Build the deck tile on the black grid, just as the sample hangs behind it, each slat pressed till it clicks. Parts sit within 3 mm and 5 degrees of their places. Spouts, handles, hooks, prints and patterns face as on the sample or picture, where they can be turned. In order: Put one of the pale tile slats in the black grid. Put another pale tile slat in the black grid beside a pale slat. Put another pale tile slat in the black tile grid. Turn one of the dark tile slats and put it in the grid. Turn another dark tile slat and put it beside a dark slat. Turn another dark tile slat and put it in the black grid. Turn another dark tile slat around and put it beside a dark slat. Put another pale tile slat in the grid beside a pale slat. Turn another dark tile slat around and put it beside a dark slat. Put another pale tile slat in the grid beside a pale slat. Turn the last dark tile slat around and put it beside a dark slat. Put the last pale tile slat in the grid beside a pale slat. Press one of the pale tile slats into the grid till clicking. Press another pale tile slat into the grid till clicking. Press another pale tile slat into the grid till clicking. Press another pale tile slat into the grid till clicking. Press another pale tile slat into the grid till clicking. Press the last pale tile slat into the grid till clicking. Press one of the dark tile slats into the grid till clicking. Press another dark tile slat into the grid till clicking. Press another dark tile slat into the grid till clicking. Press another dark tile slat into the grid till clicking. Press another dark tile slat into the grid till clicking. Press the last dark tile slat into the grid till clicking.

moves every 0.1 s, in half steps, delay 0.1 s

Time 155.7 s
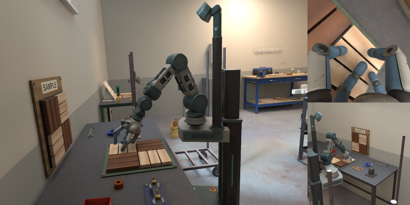C511 R452609508449586492484500599080t500451657i541500658m500550657r513500636e531502530

R497494500
R476488497
R454488492t500500498m500501498
R443496491
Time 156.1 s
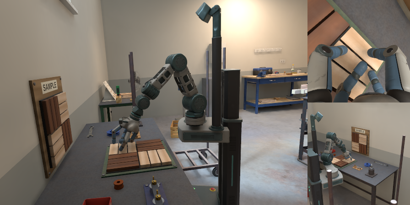C511 R449608508451587492485500599078t500451660i541500658m500548660r513500636e531502530

R447506490
R466518495
R487526498
R500528500
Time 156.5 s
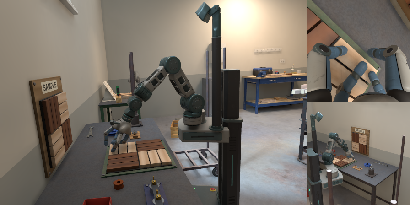C511 R440609506451587492485500599079t500451657i541500658m500549657r513500636e523505529

R500534500
R501534502t500499502
R501530502t500498503m500499502
R501512502m500498503
